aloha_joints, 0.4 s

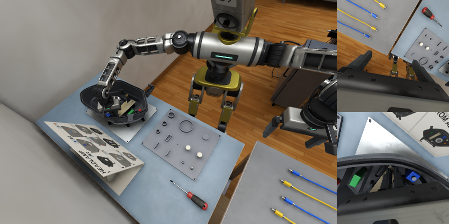R joints 60 78 -69 82 -95 82 -27, 405 -515 91, -1 0 -100, 50 -87 0, 8. L joints 124 44 -103 86 -66 103 -138, 459 240 366, 0 0 -100, 0 -100 0, 110. Torso joints 392. Base. Camera 763 -15 836, -52 -23 -82, -32 94 -7
[2.173, 0.765, -1.798, 1.507, -1.154, 1.794, -2.402, 1.00, 1.049, 1.367, -1.198, 1.435, -1.657, 1.427, -0.469, 0.07, 0.392, 0.000, 0.000, 0.000]

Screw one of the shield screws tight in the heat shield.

[2.172, 0.765, -1.798, 1.507, -1.154, 1.794, -2.402, 1.00, 1.021, 1.362, -1.161, 1.415, -1.658, 1.435, 0.468, 0.00, 0.392, 0.000, 0.000, 0.000]
